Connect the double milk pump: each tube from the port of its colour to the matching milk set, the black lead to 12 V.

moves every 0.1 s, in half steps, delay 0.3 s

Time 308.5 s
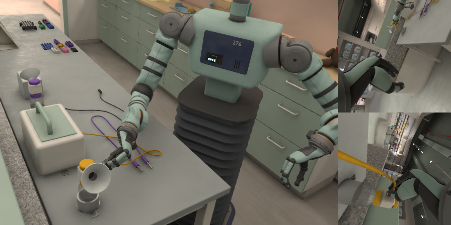C531 R471647414433538437555468422000t515531604i517546606m504537598e485648531 L601641408493594467593518531026t513480604i518442605m503441605e673626477

R483502493t494513496m499509506
hold
hold
Rt500510496m500500501
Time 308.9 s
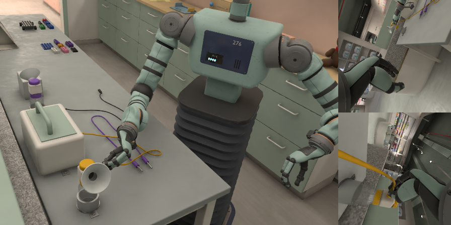C531 R471647414433538437555468422000t513533602i518547606m504538599e485648531 L601641408493594467593518531026t513480604i518442605m503441605e673626477

Rt501510496
Rt501510496
Rt501510496m500501502
Rm499502503
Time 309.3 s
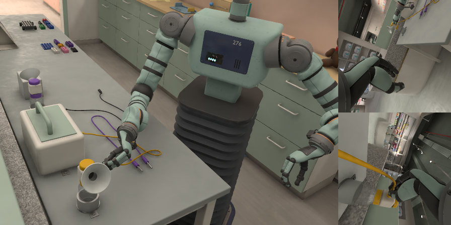C531 R471647414432538437555468422000t513534603i518547606m504538598e485648531 L601640408493594467593518531026t513480604i518442605m503441605e673626477

Rm499503504
Rm499504504
hold
hold
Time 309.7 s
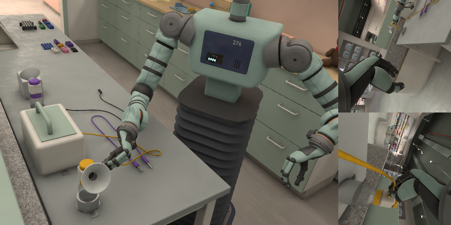C531 R471647414432538437555468422000t513533603i518547606m504537598e485648531 L601640408493594467593518531026t513480604i518442605m503441605e673626477

hold
hold
hold
hold
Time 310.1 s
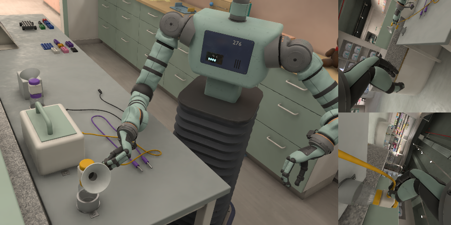C531 R471647414432538437555468422000t513533603i518547606m504537598e485648531 L601640408493594467593518531026t513480604i518442605m503441605e673626477

hold
hold
hold
hold
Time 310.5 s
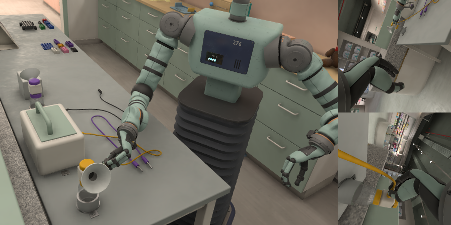C531 R471647414432538437555468422000t513533603i518547606m504537598e485648531 L601640408493594467593518531026t513480604i518442605m503441605e673626477

hold
hold
hold
hold
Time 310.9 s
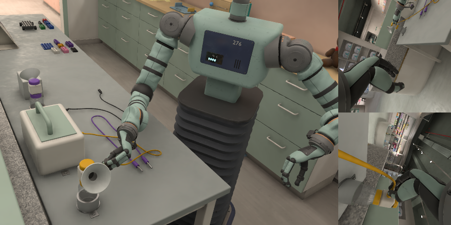C531 R471647414432538437555468422000t513533603i518547606m504537598e485648531 L601641408493594467593518531026t513480604i518442605m503441605e673626477

hold
hold
R490498498t501509497m500502501
R496496502t500504499i500498499m500501500
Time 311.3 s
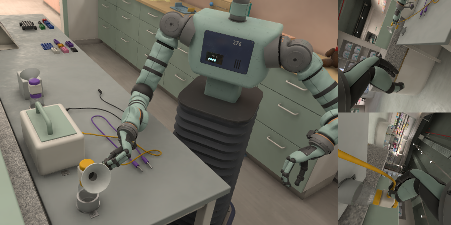C531 R471647414432538437555468422000t513533603i518547606m504537598e485648531 L601641408493594467593518531026t513480604i518442605m503441605e673626477

R498494501t500499500i500499500
R499492503t500498500i500501500
R507480510t500498500i500502500m500502500
R515468517t500498500i499502500m500503501
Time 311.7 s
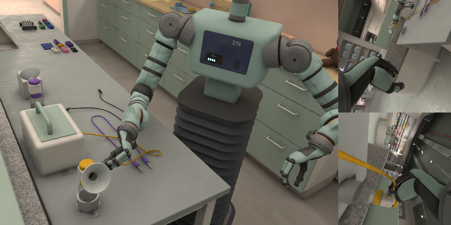C531 R471647414432538437554469422000t513533603i518547606m504538599e486648531 L601641408493594467593517531026t513480604i518442605m503441605e673626477

R523464524500502496500t500496500i499504499m499506501
R529464530500506491500t499490501i500511499m499514504e515510508
R532466537501512484500i500509499m499515505e520510508
R536472540502516477500t499493501m500512505e526512507
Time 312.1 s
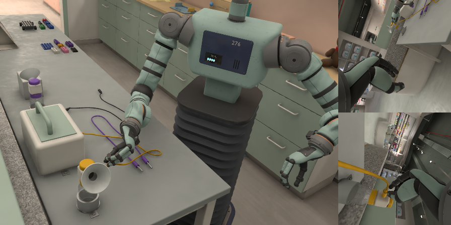C531 R474643416432539438554469422001t514531603i518550606m504540599e486648532 L601641408493594467593517531026t513480604i518442605m503441605e673626477

R537476542502520472500m501507503e531510504
R533480544502522470500t500498500m501504501e533510503
R524488544502522470500e527508504
R515500539502522470500t500499500e518506504
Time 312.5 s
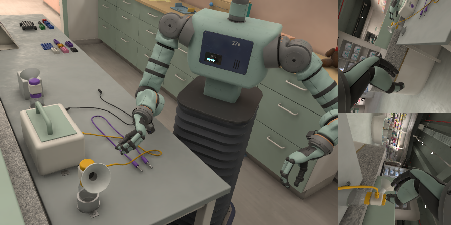C531 R481637424433549444541462417022t513522604i518559605m503555604e491651534 L601641408493594467593517531026t513480604i518442605m503441605e673626477

R506508533502522470500e512504505
R498516530502520470500e504502507
R495520530502520470500e499502507
R494522528503522471500e496502506
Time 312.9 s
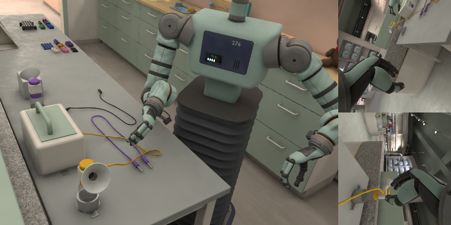C531 R487636433438565456517457411025t513521604i518559605m504558605e496653535 L601641408493594467593517531026t513480604i518442605m503441605e673626477

R494520528502522470500e496502506
R495520530502520470500e496502509
R493522530502520470500e494502510
R492522529502522470500e494502510
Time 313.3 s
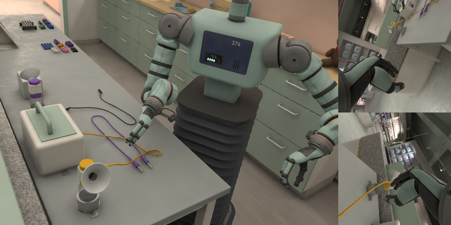C531 R486642439448579467493457410026t513520604i518559605m504558605e496653537 L601641408493594467593517531026t513480604i518442605m503441605e673626477

R492520529503522471500e493500508
R493520530503520471500e492500511
R493522530502520470500e491502513
R493522530502522470500e488502513
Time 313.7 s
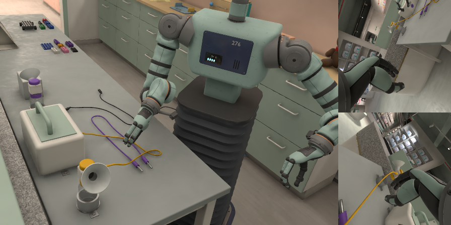C531 R485647446464590475469463412026t513520604i518559605m504558605e495654539 L601641408493594467593517531026t513480604i518442605m503441605e673626477

R490522530502522470500e488500513
R490522530502520470500e488500515
R493522530502520470500e493502517
R493524530503520471500e498502519
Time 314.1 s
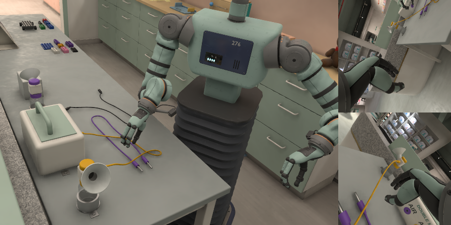C531 R484654453484597482446476419026t513520604i518559605m504558605e492654543 L601641408493594467593517531026t513480604i518442605m503441605e673626477

R492522529504520473500e500502518
R493518526502518474500e507504514
R495514521502514481500e506504512
R496508513501508488500e500502509
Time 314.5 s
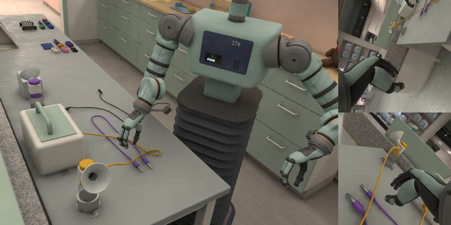C531 R484659458501599485432490427026t513520604i518559605m504558605e491654546 L601641408493594467593517531026t513480604i518442605m503441605e673626477

R497502508501504493500e498500505
hold
R501498502
hold
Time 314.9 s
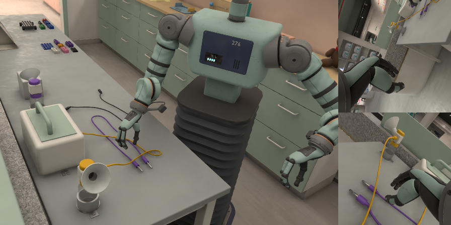C531 R483662462513598485425500434026t513520604i518559605m504558605e492655549 L601641408493594467593517531026t513480604i518442605m503441605e673626477

hold
hold
hold
hold
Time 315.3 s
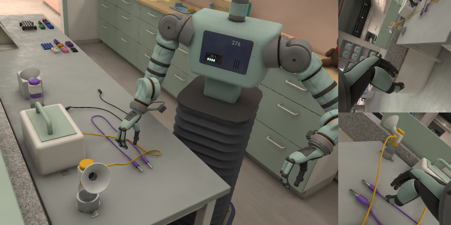C531 R483662462513598485425500434026t513520604i518559605m504558605e492655549 L601641408493594467593517531026t513480604i518442605m503441605e673626477

hold
hold
hold
hold
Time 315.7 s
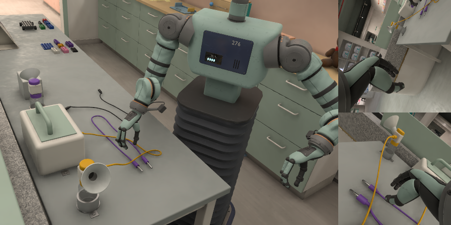C531 R483662462513598485425500434026t513520604i518559605m504558605e492655549 L601641408493594467593517531026t513480604i518442605m503441605e673626477

hold
hold
hold
hold
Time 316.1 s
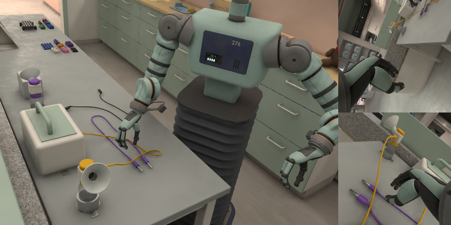C531 R483662462513598485425500434026t513520604i518559605m504558605e492655549 L601641408493594467593517531026t513480604i518442605m503441605e673626477

hold
hold
hold
hold
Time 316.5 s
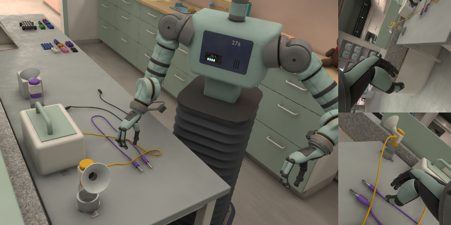C531 R483662462513598485425500434026t513520604i518559605m504558605e492655549 L601641408493594467593517531026t513480604i518442605m503441605e673626477

hold
hold
hold
hold
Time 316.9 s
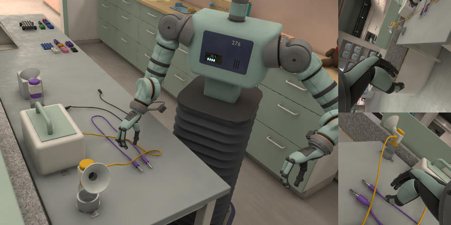C531 R483662462513598485425500434026t513520604i518559605m504558605e492655549 L601641408493594467593517531026t513480604i518442605m503441605e673626477

hold
hold
hold
hold
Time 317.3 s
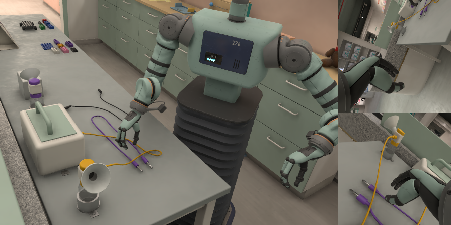C531 R483662462513598485425500434026t513520604i518559605m504558605e492655549 L601641408493594467593517531026t513480604i518442605m503441605e673626477

hold
hold
hold
hold
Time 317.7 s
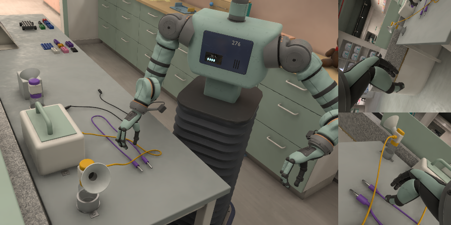C531 R483662462513598485425500434026t513520604i518559605m504558605e492655549 L601641408493594467593517531026t513480604i518442605m503441605e673626477

hold
hold
hold
hold
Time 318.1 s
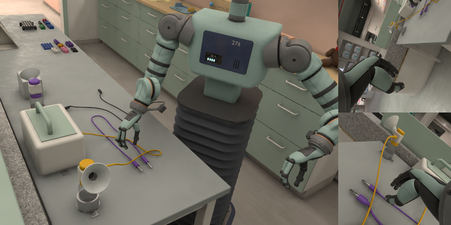C531 R483662462513598485425500434026t513520604i518559605m504558605e492655549 L601641408493594467593517531026t513480604i518442605m503441605e673626477

hold
hold
hold
hold
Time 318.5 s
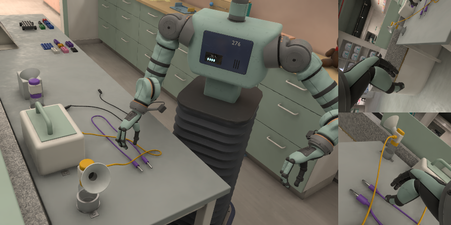C531 R483662462513598485425500434026t513520604i518559605m504558605e492655549 L601641408493594467593517531026t513480604i518442605m503441605e673626477

hold
hold
hold
hold
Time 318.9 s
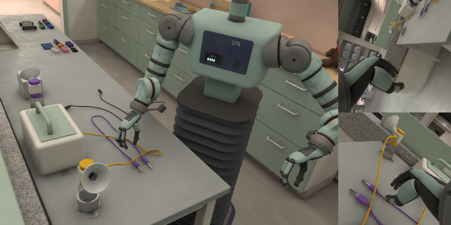C531 R483662462513598485425500434026t513520604i518559605m504558605e492655549 L601641408493594467593517531026t513480604i518442605m503441605e673626477

hold
hold
hold
hold
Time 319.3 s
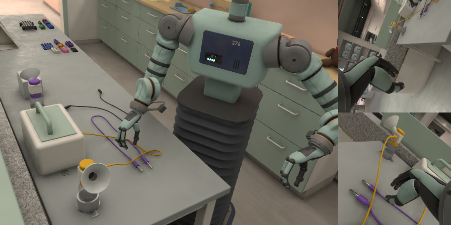C531 R483662462513598485425500434026t513520604i518559605m504558605e492655549 L601641408493594467593517531026t513480604i518442605m503441605e673626477

hold
hold
hold
hold
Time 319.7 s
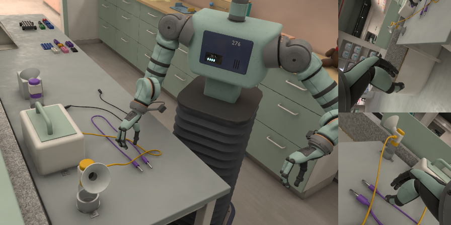C531 R483662462513598485425500434026t513520604i518559605m504558605e492655549 L601641408493594467593517531026t513480604i518442605m503441605e673626477

hold
hold
hold
hold
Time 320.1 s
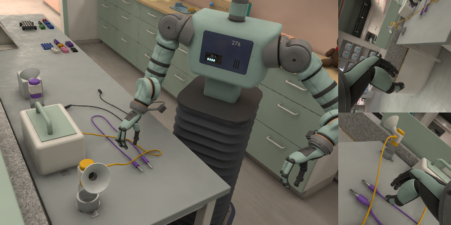C531 R483662462513598485425500434026t513520604i518559605m504558605e492655549 L601641408493594467593517531026t513480604i518442605m503441605e673626477

hold
hold
hold
hold
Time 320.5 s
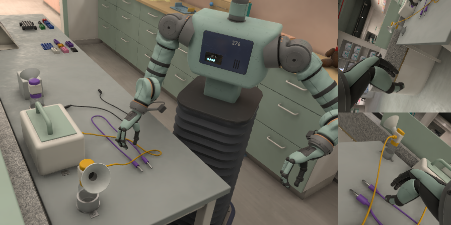C531 R483662462513598485425500434026t513520604i518559605m504558605e492655549 L601641408493594467593517531026t513480604i518442605m503441605e673626477

hold
hold
hold
hold
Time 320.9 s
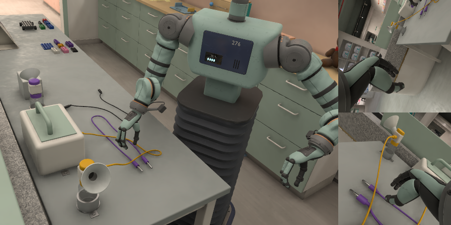C531 R483662462513598485425500434026t513520604i518559605m504558605e492655549 L601641408493594467593517531026t513480604i518442605m503441605e673626477

hold
hold
R499498503498494501500
R501498502498486501500
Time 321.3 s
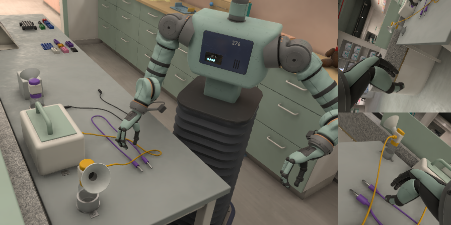C531 R483662462513598485425500434026t513520604i518559605m504558605e492655549 L601641408493594467593517531026t513480604i518442605m503441605e673626477

R504500503499476503500
R504500503497470504500
R503500501496466502500
R503500501496464502500
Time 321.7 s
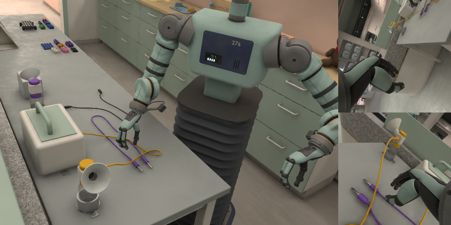C531 R483662462513598486430499429026t513520604i518559605m504558605e490654551 L601641408493594467593517531026t513480604i518442605m503441605e673626477

R503500501497464504500
R504500500497464504500
R505500502496464502500
R505500502496464502500
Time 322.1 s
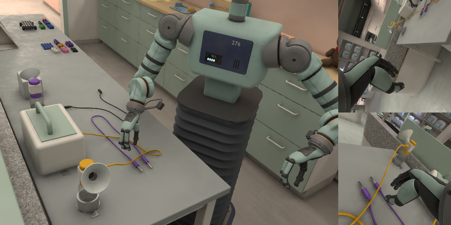C531 R485663462514598488454496411026t513520604i518559605m504558605e479651555 L601641408493594467593517531026t513480604i518442605m503441605e673626477

R504500500496464502500
R504500500496464502500
R507500501496464502500
R505500502497464504500
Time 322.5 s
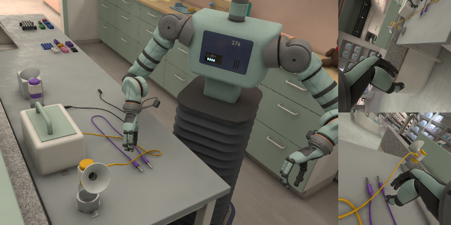C531 R486663461515598489477493403026t513520604i518559605m504558605e473647557 L601641408493594467593517531026t513480604i518442605m503441605e673626477

R505500502497464504500
R504500500496464502500
R504500500496464502500
R505500502497464504500
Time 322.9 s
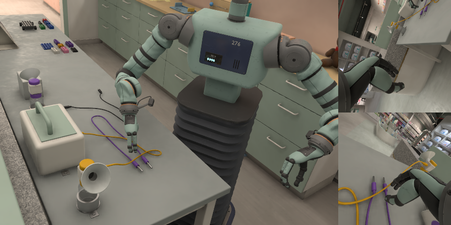C531 R487664461515599492508490401026t513520604i518559605m504558605e465642557 L601641408493594467593517531026t513480604i518442605m503441605e673626477

R507500501497462504500
R507500501497462504500
R504500500496464502500
R504500500496464502500
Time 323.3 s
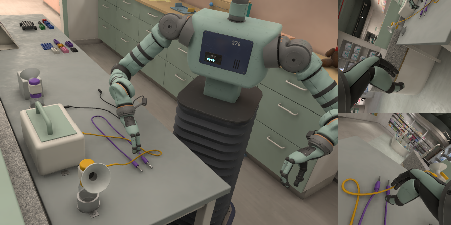C531 R488665461515599494532489406026t513520604i518559605m504558605e461639556 L601641408493594467593517531026t513480604i518442605m503441605e673626478

R507500501497464504500
R507500501497464504500
R505500502497464504500e500496473
R504500500497464504500
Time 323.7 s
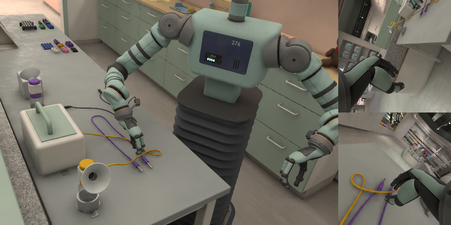C531 R490665461514599495558488419026t513520604i518559605m504558605e457635552 L601641408493594467593517531026t513480604i518442605m503441605e673626478

R506500499497464504500
R507500501497464504500
R505500502497464504500
R505500502497464504500
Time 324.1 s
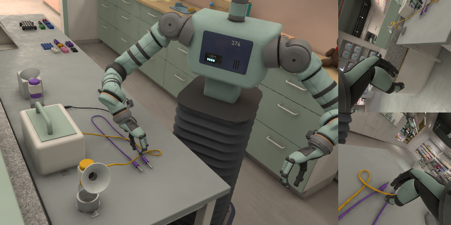C531 R491666460512599497578488439026t513520604i518559605m504558605e457633546 L601641408494594467593517531026t513480604i518442605m503441605e673626477

R507500501497464504500
R507500501497464504500
R507500501497464504500
R507500501497464504500
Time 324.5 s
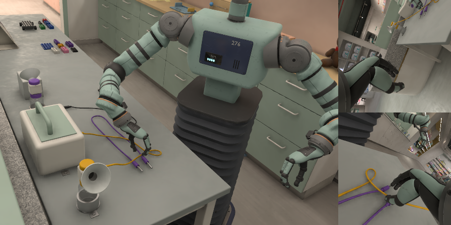C531 R492667460510599498593490466026t513520604i518559605m504558605e456631538 L601641408494594467593517531026t513480604i518442605m503441605e673626478

R504500500497464504500
R504500500497464504500
R507500501497464504500
R505498502497464504500
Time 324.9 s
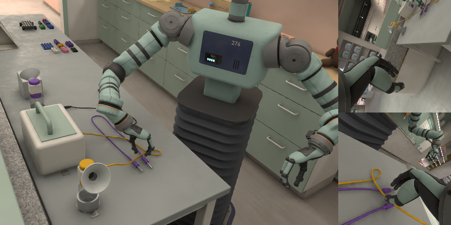C531 R494667460508600498599492494026t513520604i518559605m504558605e457628531 L601641408494594467593517531026t513480604i518442605m503441605e673626478

R505500502496464505500
R507500501496464505500
R507500501497464504500
R505500502497464504500
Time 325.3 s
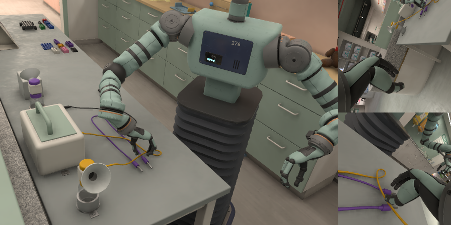C531 R495668460506600498598495521026t513520604i518559605m504558605e459625524 L601641408494594467593517531026t513480604i518442605m503441605e673626478

R505500502497464504500
R505500502497466504500
R505500502497470504500
R504502503499474503500
